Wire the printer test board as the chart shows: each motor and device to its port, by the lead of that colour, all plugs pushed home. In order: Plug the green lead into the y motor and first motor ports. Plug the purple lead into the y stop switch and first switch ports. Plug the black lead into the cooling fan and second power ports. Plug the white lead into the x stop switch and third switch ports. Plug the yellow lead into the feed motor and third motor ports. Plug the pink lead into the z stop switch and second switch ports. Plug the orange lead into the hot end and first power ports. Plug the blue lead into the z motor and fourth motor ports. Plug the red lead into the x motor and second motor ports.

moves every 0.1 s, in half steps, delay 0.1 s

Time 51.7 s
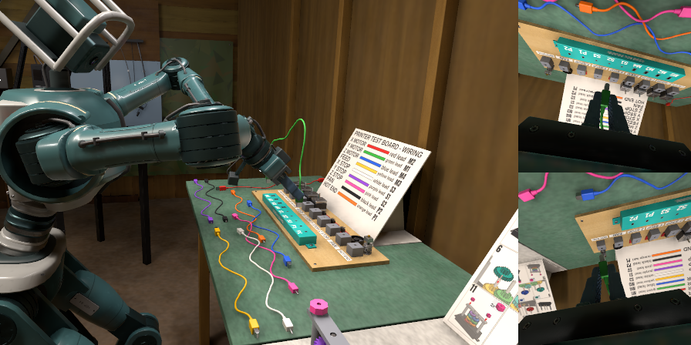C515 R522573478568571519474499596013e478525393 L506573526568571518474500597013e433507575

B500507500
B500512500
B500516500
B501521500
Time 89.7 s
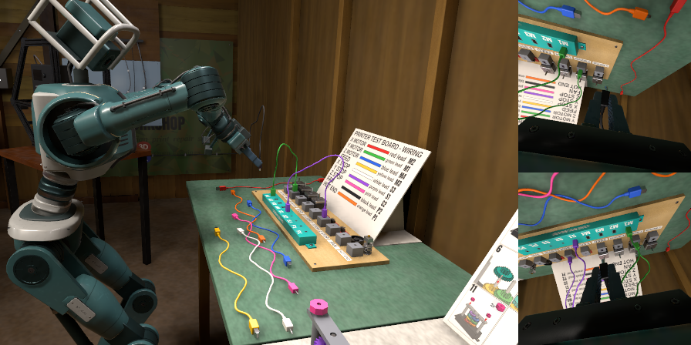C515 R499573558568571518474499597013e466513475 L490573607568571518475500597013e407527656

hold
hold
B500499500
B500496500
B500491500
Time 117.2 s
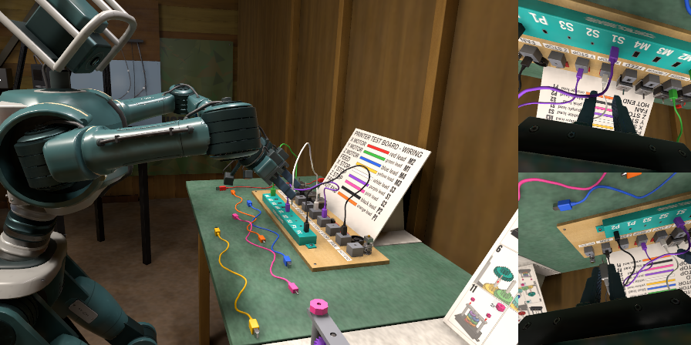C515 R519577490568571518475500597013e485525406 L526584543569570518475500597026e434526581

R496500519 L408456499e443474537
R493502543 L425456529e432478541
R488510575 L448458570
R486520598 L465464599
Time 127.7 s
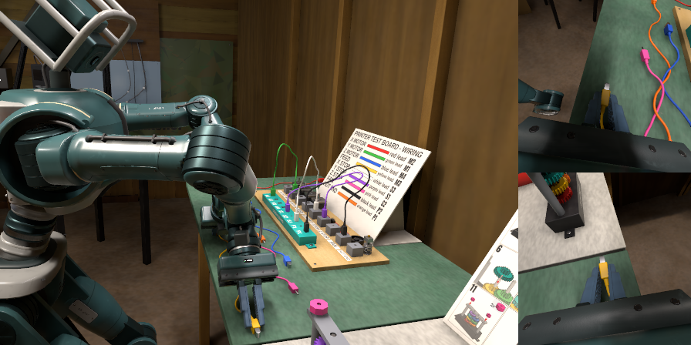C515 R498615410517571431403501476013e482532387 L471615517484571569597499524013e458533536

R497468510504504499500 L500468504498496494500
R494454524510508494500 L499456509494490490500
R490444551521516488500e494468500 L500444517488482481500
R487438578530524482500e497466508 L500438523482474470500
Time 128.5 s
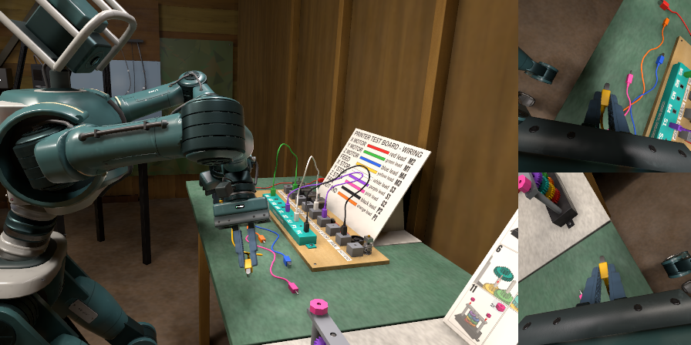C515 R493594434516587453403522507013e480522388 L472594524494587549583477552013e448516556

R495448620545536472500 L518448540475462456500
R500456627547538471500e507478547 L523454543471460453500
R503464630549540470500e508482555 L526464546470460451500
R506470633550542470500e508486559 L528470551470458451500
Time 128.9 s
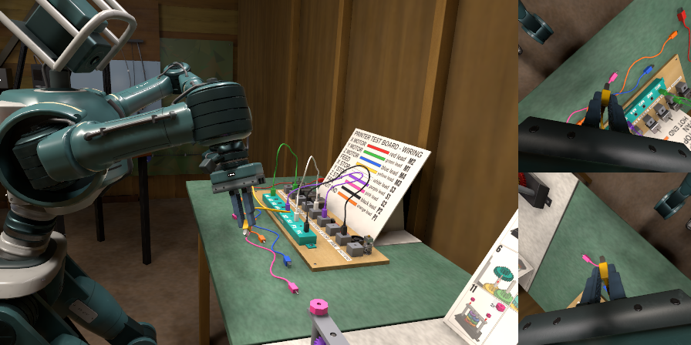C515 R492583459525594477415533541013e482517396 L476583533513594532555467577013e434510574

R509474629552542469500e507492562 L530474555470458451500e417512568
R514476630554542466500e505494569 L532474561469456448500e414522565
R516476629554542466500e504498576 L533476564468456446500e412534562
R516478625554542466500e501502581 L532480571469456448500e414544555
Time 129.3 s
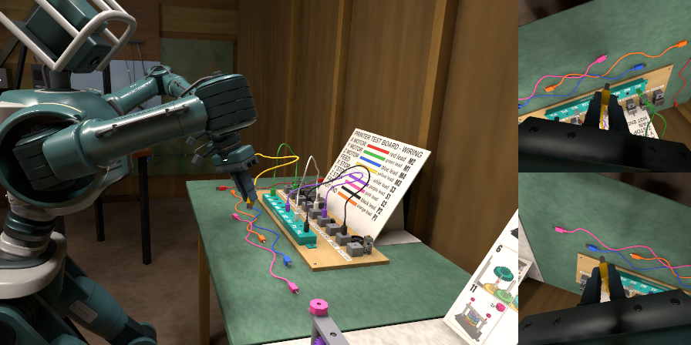C515 R494577486542591502440527575013e483515410 L482578545539590519516473595013e416513589

R517482616552540467500e498506582 L531482574470458450500
R516484603548538469500e495512581 L526484572471460453500
R512488577537530475500e493510565 L518488557477470464500
R509492550526520484500e493506543 L513492538486480475500
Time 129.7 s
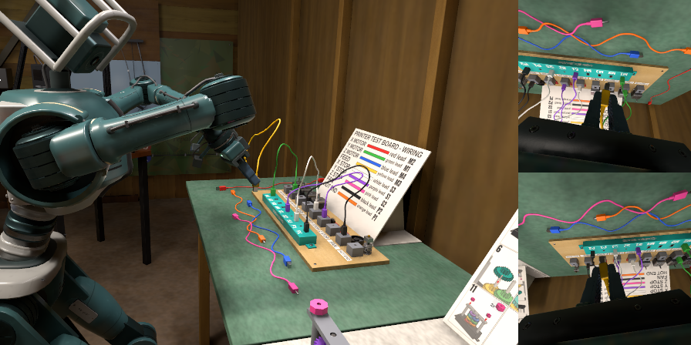C515 R496573509563576516468506595013e483516427 L488574559563575517481495598013e399522599

R506498521513510490500 L506496517495490487500
hold
R502500499
hold
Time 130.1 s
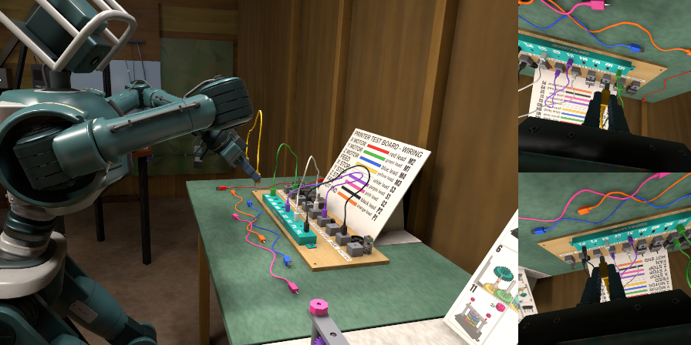C515 R497573513568571518475499597013e482517433 L489573563569571518474501597013e394526601

L500500500
hold
hold
hold
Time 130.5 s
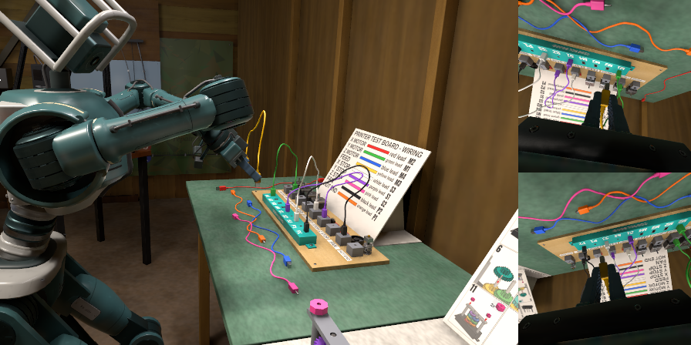C515 R497573513568571518475500597013e482517433 L489573563568571518474500597013e394526601

hold
B501502500
B502507500
B504513500
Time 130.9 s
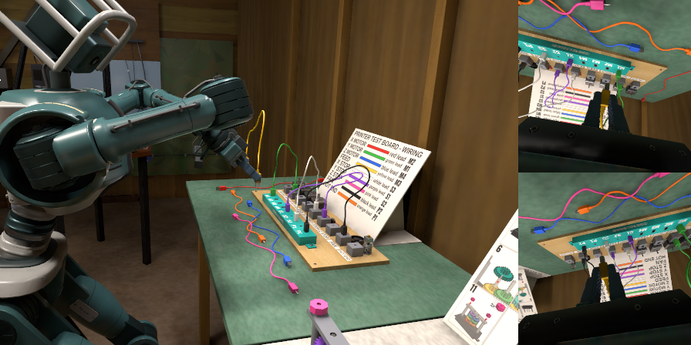C515 R497573514568571518475500597013e482517433 L489573563568571518474500597013e394526601

B506519500
B507525499
B509530499
B510533499
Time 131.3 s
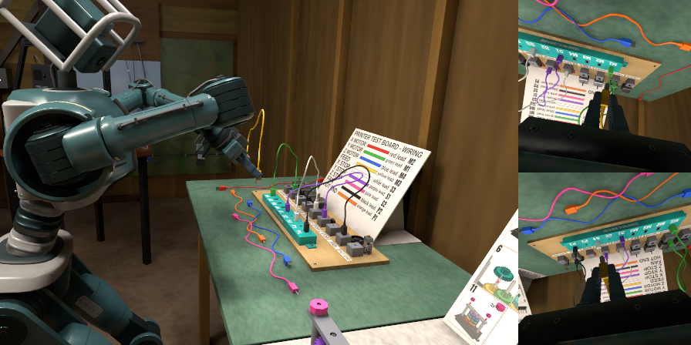C515 R498573522568571518475500597013e482517441 L490573572568571518475500597013e395526609

B511536500
B511537499
B511536499
L500500500 B510534499
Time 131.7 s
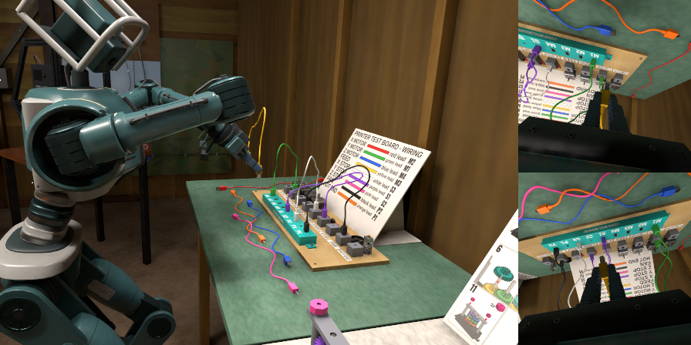C515 R498573538568571518475500597013e482517456 L490573588568571518475500597013e396526624

B509531500
B508527500
B507522500
B505516499
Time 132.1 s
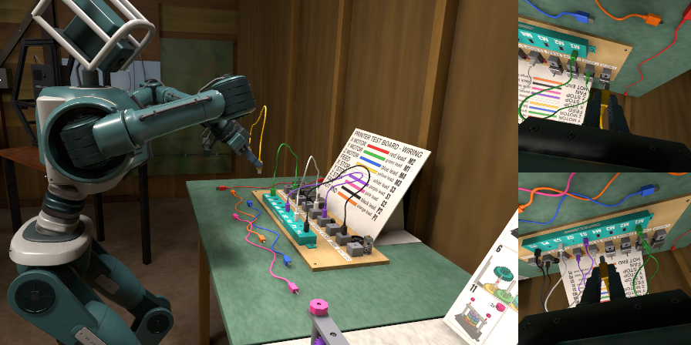C515 R499573551568571518475500597013e483517470 L491573601569571518475500597013e396526638

B503509500
hold
hold
hold
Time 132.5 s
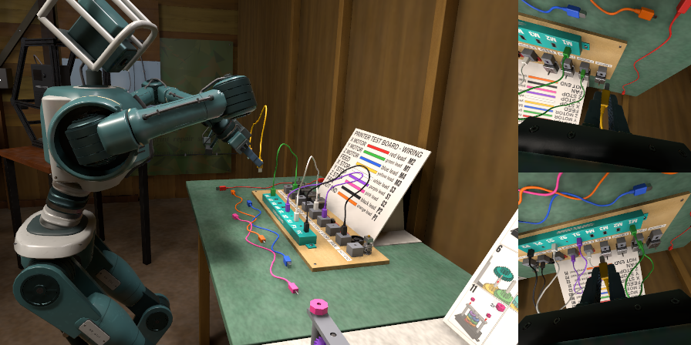C515 R499573555568571518475500597013e483517475 L491573604568571518475500597013e397526643

hold
hold
hold
R497520499 L501506497
R497542499 L502514495
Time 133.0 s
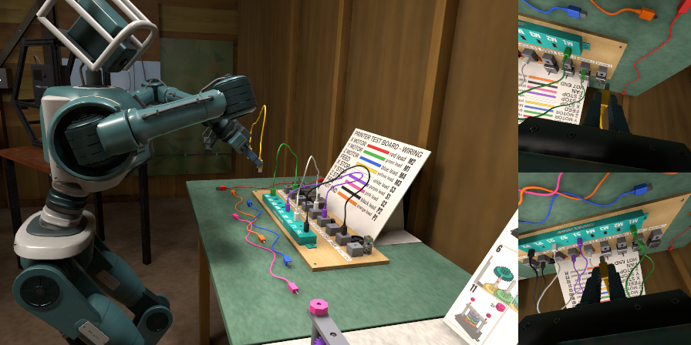C515 R499573554568571518475500597013e483517474 L491573604568571518475500597013e397526642

R504570499 L504518494
R515586501e507542512 L502516495
R536584505499500498500 L501510497
R561570513
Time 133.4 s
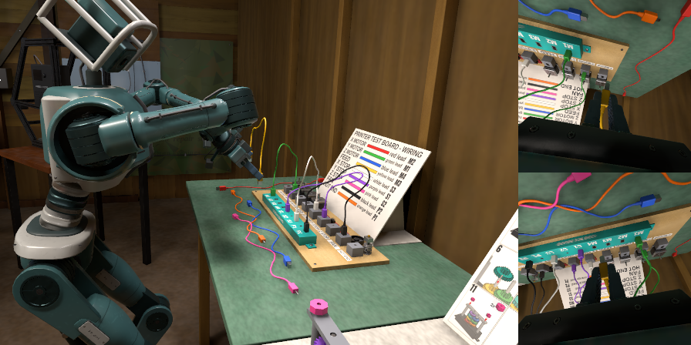C515 R500586554568571518475500597013e485524476 L492576603569571518475500597013e398526642

R577546517
R585528521
R588512522e499518509
R585504521500498500500e497510514
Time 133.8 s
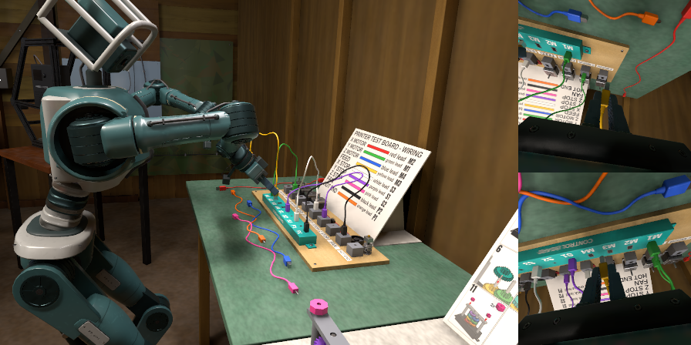C515 R515597558569571517476500597013e485532478 L492577603568571518475500597013e399527642

R578500519
R571500518
R562498517
R553494514
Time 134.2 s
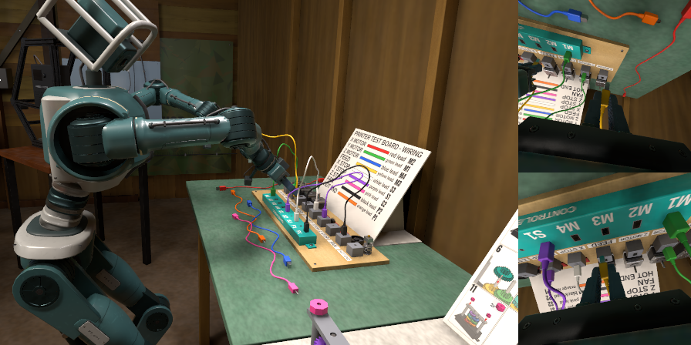C515 R532598562568571517475500597013e485535482 L492577603568571518475500597013e399526642

R536494510
R523496504
R511498502
hold
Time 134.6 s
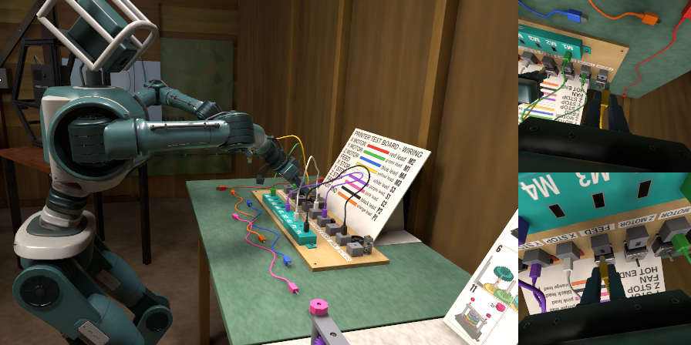C515 R540597564568571518475500597013e484538484 L492577603568571518475500597013e399526642

hold
hold
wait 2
R499498498 L501500497
hold
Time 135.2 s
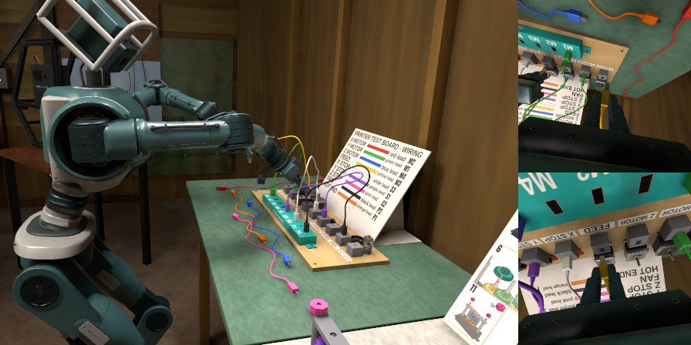C515 R540597564568571518475500597013e484538484 L492577603568571518475500597013e399527642

hold
hold
R501506502503502501500
R501512502
R501518502503500501500
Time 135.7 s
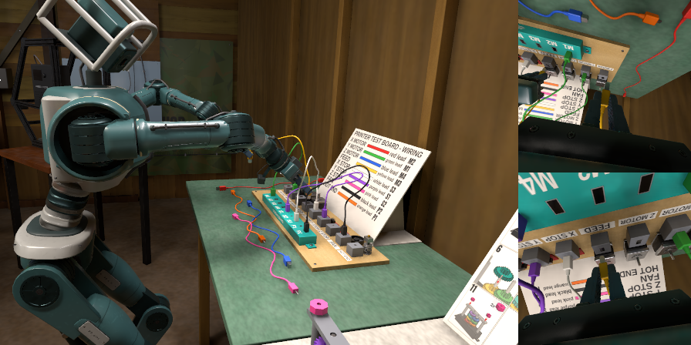C515 R540597564568571518475499597013e484538484 L492577603568571518475500597013e399526642

R501518502503500501500e498504505
R501518502
R499512503
R500512500
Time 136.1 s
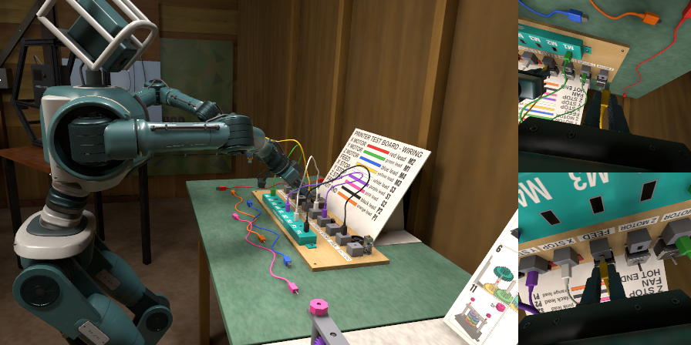C515 R541601565568571519476498597013e483539485 L492577603568571518475500597013e399526642

R500510500
hold
hold
hold
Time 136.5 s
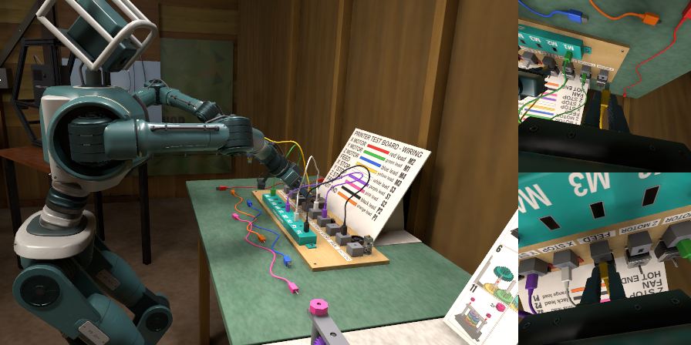C515 R541602565568571519476498597013e483540485 L492577603569571518475500597013e399526642

R501514502502500499500
R501522502
R503526503
R503526503500500504500
R505524502498500507500
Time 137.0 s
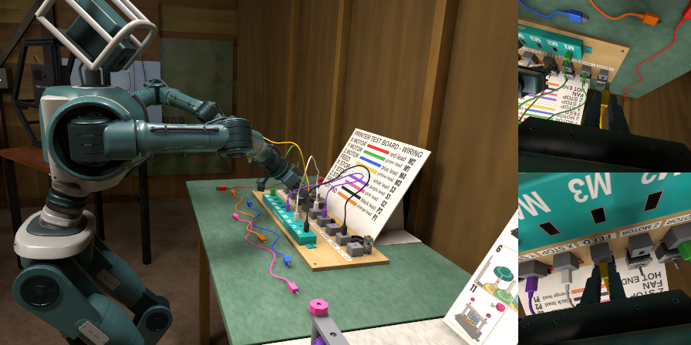C515 R540603564569569519476498597013e483541485 L492576602569571518475500597013e399526642

R505524502499498509500
R503516503499498509500
hold
R501508502501500502500
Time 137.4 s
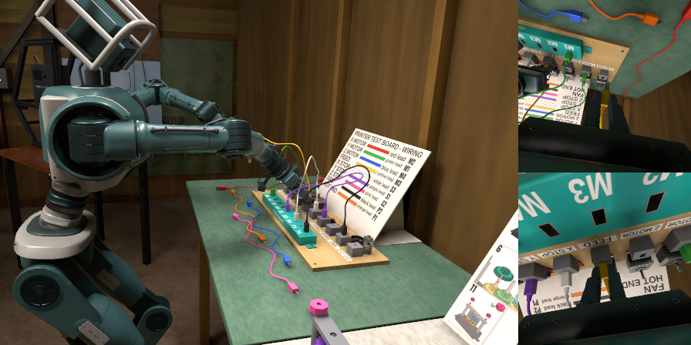C515 R541604565567572518476498597013e483542486 L492576602569571518475500597013e399526642

R498500501502500495500
R496498501502500495500
hold
hold
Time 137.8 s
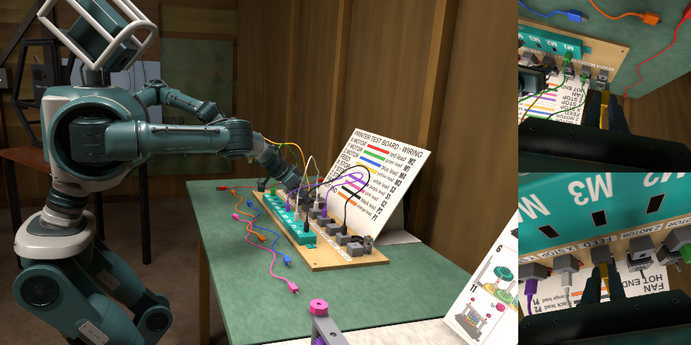C515 R541604565568571519476498597013e483542485 L492577603568571518475500597013e399526642

hold
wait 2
R498498501500500500513
hold
hold
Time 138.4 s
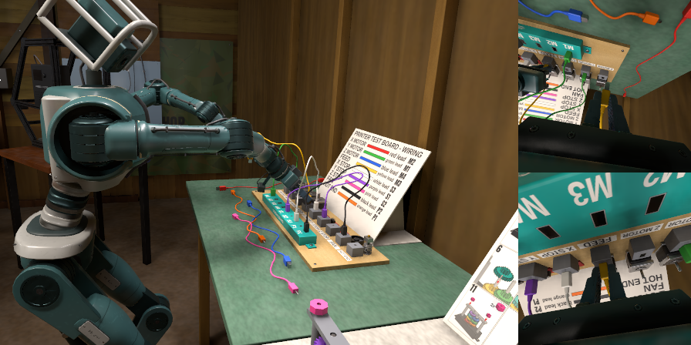C515 R540604565568571519476497597017e483542485 L492577603568571518475500597013e399526642

hold
R500500500
R497496499
R493490498
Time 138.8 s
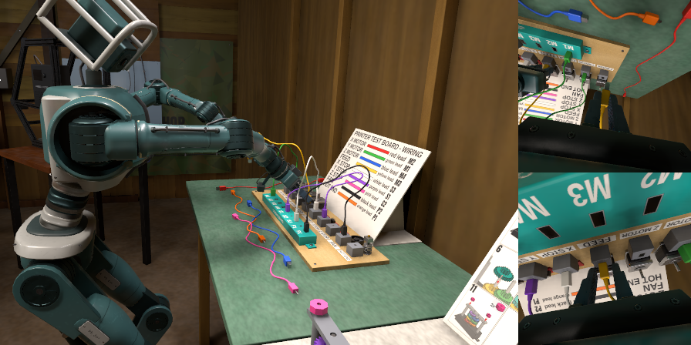C515 R540604565568571519476498597026e483542485 L492577603568571518475500597013e399526642

R481476495
R467460491e507464478
R450440487e506444472
R435428482
